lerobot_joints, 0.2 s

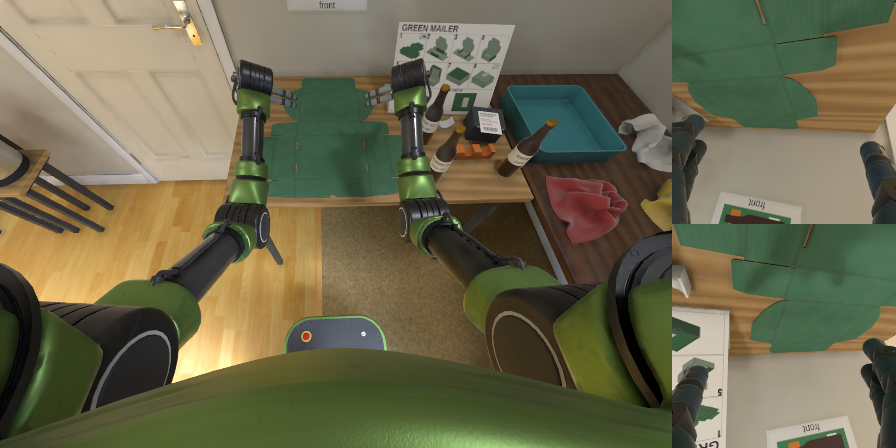R joints -2 40 79 -26 -72 -91, 835 -188 190, 63 27 -72, -31 95 8, 126, tips 0 -75 146, 12 74 147, -12 74 147. L joints -5 40 79 -29 -74 -89, 834 193 189, 63 -27 -72, 31 95 -8, 126, tips 0 75 145, 12 -74 147, -12 -74 147. Torso joints 547. Base. Camera 99 23 735, 45 -3 -89, -4 -100 2
{"right_j1.pos": -1.9, "right_j2.pos": 39.6, "right_j3.pos": 78.8, "right_j4.pos": -25.7, "right_j5.pos": -72.3, "right_j6.pos": -90.5, "right_grip.pos": 100, "right_thumb_x.pos": 0.0, "right_thumb_y.pos": -75.0, "right_thumb_z.pos": 145.5, "right_index_x.pos": 11.5, "right_index_y.pos": 73.7, "right_index_z.pos": 146.7, "right_middle_x.pos": -11.5, "right_middle_y.pos": 73.7, "right_middle_z.pos": 146.7, "left_j1.pos": -5.2, "left_j2.pos": 40.1, "left_j3.pos": 78.9, "left_j4.pos": -29.3, "left_j5.pos": -73.9, "left_j6.pos": -88.9, "left_grip.pos": 100, "left_thumb_x.pos": 0.0, "left_thumb_y.pos": 75.2, "left_thumb_z.pos": 145.4, "left_index_x.pos": 11.5, "left_index_y.pos": -74.0, "left_index_z.pos": 146.5, "left_middle_x.pos": -11.5, "left_middle_y.pos": -74.0, "left_middle_z.pos": 146.5, "t1.pos": 547.2, "forward.pos": 0.0, "left.pos": 0.0, "turn_left.pos": 0.0}

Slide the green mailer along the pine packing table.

{"right_j1.pos": -2.0, "right_j2.pos": 39.9, "right_j3.pos": 79.1, "right_j4.pos": -25.7, "right_j5.pos": -72.9, "right_j6.pos": -90.8, "right_grip.pos": 100, "right_thumb_x.pos": 0.0, "right_thumb_y.pos": -74.8, "right_thumb_z.pos": 145.6, "right_index_x.pos": 11.5, "right_index_y.pos": 73.6, "right_index_z.pos": 146.8, "right_middle_x.pos": -11.5, "right_middle_y.pos": 73.6, "right_middle_z.pos": 146.8, "left_j1.pos": -5.2, "left_j2.pos": 40.5, "left_j3.pos": 79.2, "left_j4.pos": -29.2, "left_j5.pos": -74.5, "left_j6.pos": -89.3, "left_grip.pos": 100, "left_thumb_x.pos": 0.0, "left_thumb_y.pos": 75.2, "left_thumb_z.pos": 145.4, "left_index_x.pos": 11.5, "left_index_y.pos": -74.1, "left_index_z.pos": 146.5, "left_middle_x.pos": -11.5, "left_middle_y.pos": -74.1, "left_middle_z.pos": 146.5, "t1.pos": 522.0, "forward.pos": 0.1, "left.pos": 0.1, "turn_left.pos": 0.0}
